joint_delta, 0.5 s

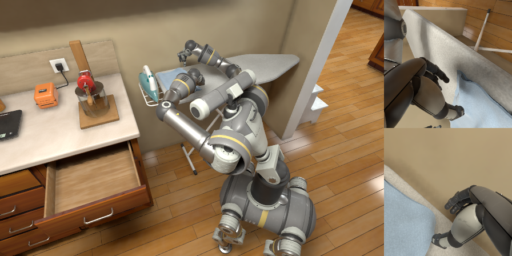R joints 110 65 -43 81 44 -86 46, 776 -537 958, 7 -6 -100, 73 -67 9, 48, tips 13 9 105, 18 70 106, 3 69 105, -11 70 102, -24 72 92. L joints 140 -13 -88 83 83 -46 -52, 600 -341 947, 64 -36 -68, 66 71 24, 32, tips 13 -9 105, 12 -70 105, 6 -37 62, -9 -34 56, -18 -33 50. Torso joints 77. Camera 137 764 1768, 28 -65 -71, -92 -40 0

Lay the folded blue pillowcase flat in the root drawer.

R443559519654542456581495t500503500i500498500m500499501r500497500l501497500 L487516511470480480694496t500498500i500503500m500500500r501500500l501500499
